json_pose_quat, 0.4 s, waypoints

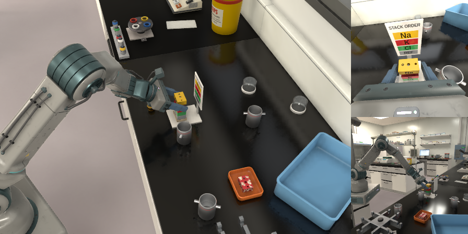R 701 -2 83, 75 -35 -56, -43 -90 -2, 62. Camera 95 -659 937, 46 52 -72, 74 -67 -1
{"arm": {"position": [0.701, -0.002, 0.083], "rotation": [0.096, 0.859, -0.201, 0.461], "gripper": 0.062}}

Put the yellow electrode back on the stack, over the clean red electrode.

{"arm": {"position": [0.700, -0.001, 0.085], "rotation": [0.097, 0.860, -0.199, 0.459], "gripper": 0.061}}
